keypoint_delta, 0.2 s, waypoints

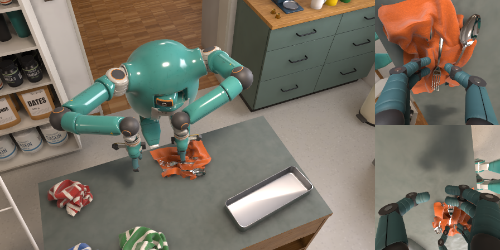R -215 1143 784, 0 100 1, -6 -1 100, 26, tips 0 -22 130, 12 21 131, -12 21 130. L -31 1184 848, 1 100 1, 10 1 -100, 27, tips 0 23 145, 12 -21 147, -12 -22 147. Base. Camera 2101, -1 76 66, 100 1 0

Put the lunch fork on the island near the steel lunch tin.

R500500500t500500500i500500500m500500500 L494511500497499508501500493t500495499i500503499m500505499 B500500500
